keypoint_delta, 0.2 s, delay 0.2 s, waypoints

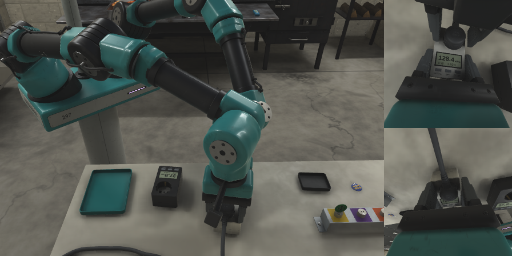R 66 527 427, 0 100 -1, -99 0 16, 54. L 79 552 479, -14 47 -87, -99 0 16, 60. Camera 1381, -1 59 81, 100 1 0

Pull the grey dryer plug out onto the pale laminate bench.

R500504500460500506540500494 L500500500510500498490500502
